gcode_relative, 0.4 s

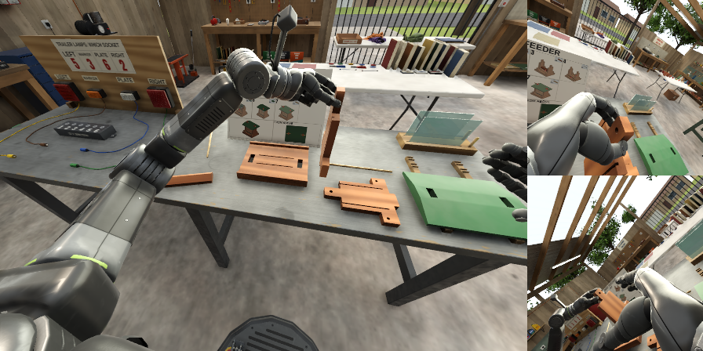R 386 -270 283, 18 98 11, 96 -20 19, 96, tips 15 -12 123, 21 106 124, 4 106 125, -13 107 122, -28 104 102. L 588 -19 296, 2 -90 -44, -100 -3 2, 31, tips 15 -24 124, 24 -70 125, 6 -70 125, -10 -43 56, -22 -42 51. Base. Head 16 40. Camera 120 24 480, 67 21 -71, 27 -96 -3

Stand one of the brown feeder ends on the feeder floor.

T1 G91 G1 X-0.9 Y-0.6 Z0.1
T2 G91 G1 X-0.5 Y-0.1 Z0.2 A0.0 B0.0 C0.0 S16.7
M100 (base) -42.8 9.6 4.5
